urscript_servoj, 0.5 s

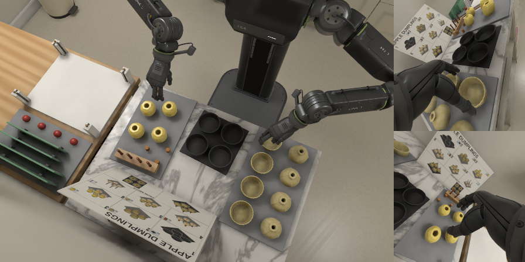R joints 133 55 -123 127 76 -66 73, 479 -191 218, 0 0 -100, 100 0 0, 51, tips 13 10 105, 20 73 106, 5 74 105, -8 34 54, -18 33 49. L joints 55 72 -61 132 67 -58 20, 426 195 88, 0 0 -100, -77 64 0, 81, tips 13 11 103, 20 -89 104, 5 -89 105, -8 -33 56, -18 -32 50. Torso joints 653. Base. Camera 839 145 1017, -31 -20 -93, -44 90 -5
servoj([2.3246, 0.9657, -2.1401, 2.2098, 1.3235, -1.1482, 1.2796]) # right
rq_move(94) # right
set_thumb([0.013, 0.010, 0.105]) # right
set_index([0.020, 0.073, 0.106]) # right
set_middle([0.005, 0.074, 0.105]) # right
set_ring([-0.008, 0.034, 0.054]) # right
set_little([-0.018, 0.033, 0.049]) # right
servoj([0.9585, 1.2599, -1.0708, 2.3031, 1.1697, -1.0069, 0.3531]) # left
rq_move(0) # left
set_thumb([0.013, 0.011, 0.103]) # left
set_index([0.020, -0.089, 0.104]) # left
set_middle([0.005, -0.089, 0.105]) # left
set_ring([-0.008, -0.033, 0.056]) # left
set_little([-0.018, -0.032, 0.050]) # left
set_torso([0.653])
set_base([0.000, 0.000, 0.0000])

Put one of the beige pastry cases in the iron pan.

servoj([2.0844, 1.2101, -2.1754, 2.1329, 1.0844, -1.0035, 1.0821]) # right
rq_move(54) # right
set_thumb([0.013, 0.001, 0.104]) # right
set_index([0.020, 0.077, 0.106]) # right
set_middle([0.005, 0.077, 0.105]) # right
set_ring([-0.008, 0.034, 0.056]) # right
servoj([0.9346, 1.2563, -1.0866, 2.2953, 1.1359, -0.9817, 0.3553]) # left
set_thumb([0.013, 0.010, 0.103]) # left
set_ring([-0.009, -0.033, 0.056]) # left
set_base([0.000, 0.000, -0.0001])
